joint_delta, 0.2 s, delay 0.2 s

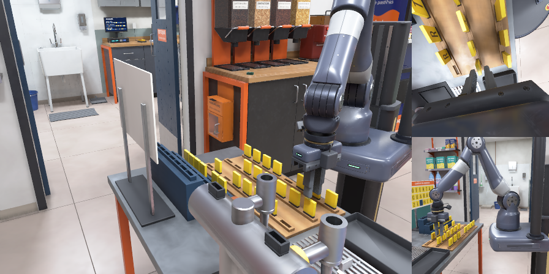R joints -14 37 98 0 45 -61, 459 101 884, 0 0 -100, -96 26 0, 20. Torso joints 501. Base. Camera 1112 414 1281, -65 -68 -35, -72 69 -1

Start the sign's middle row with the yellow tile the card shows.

R501525493500482499500 B500500500
